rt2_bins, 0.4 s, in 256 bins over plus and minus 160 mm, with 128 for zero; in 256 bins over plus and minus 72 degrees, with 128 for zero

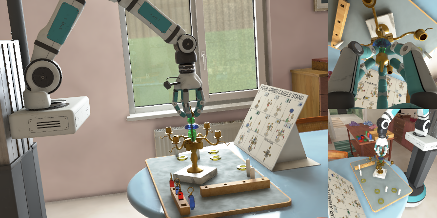R 547 108 263, 0 0 -100, 28 96 0, 33, tips 0 -25 146, 23 -8 146, 14 20 147, -14 20 147, -23 -7 146. Base. Camera 434 -1369 543, 1 99 -17, 100 -3 -9

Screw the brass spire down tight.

0 128 128 128 128 128 209 202 128 128 128 128 128 128 128 128 128 128 128 128 128 128 128 128 128 128
